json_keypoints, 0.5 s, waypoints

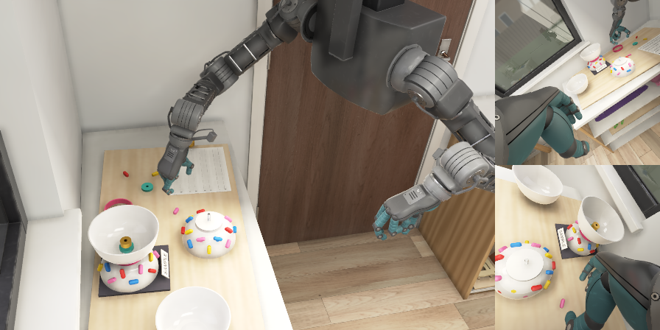R 539 -141 163, -30 -17 -94, 91 24 -33, 40, tips 15 9 115, 15 85 116, 6 43 74, -10 40 66. L 310 425 313, 0 0 -100, -91 42 0, 40, tips 15 -19 125, 23 -74 125, 6 -74 125, -10 -40 66. Base. Camera 1119 884 1183, -49 -60 -63, -80 60 4
{"right": {"points": [574.7, -120.3, 275.9, 511.9, -148.1, 173.0, 566.4, -134.1, 153.3], "thumb": [15.2, 9.3, 115.5], "index": [15.1, 84.6, 116.1], "middle": [6.3, 43.3, 73.8], "ring": [-9.8, 40.4, 65.8]}, "left": {"points": [309.8, 425.3, 432.6, 282.4, 437.5, 312.6, 337.0, 412.3, 312.7], "thumb": [14.7, -19.2, 124.6], "index": [23.3, -74.1, 125.4], "middle": [6.1, -74.5, 124.8], "ring": [-10.2, -40.3, 66.2]}, "base": [0.0, 0.0, 0.000]}

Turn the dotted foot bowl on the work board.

{"right": {"points": [533.3, -41.4, 278.6, 499.8, -73.4, 164.0, 541.7, -31.9, 155.6], "thumb": [14.3, 8.9, 115.9], "index": [15.0, 84.7, 116.1], "middle": [6.3, 43.4, 73.6], "ring": [-9.8, 40.6, 65.6]}, "left": {"points": [309.5, 425.1, 432.5, 282.3, 437.2, 312.4, 336.6, 412.2, 312.5], "thumb": [14.7, -19.5, 123.9], "index": [23.3, -74.3, 125.5], "middle": [6.0, -74.7, 124.9], "ring": [-10.3, -40.3, 65.7]}, "base": [0.1, -0.1, 0.000]}
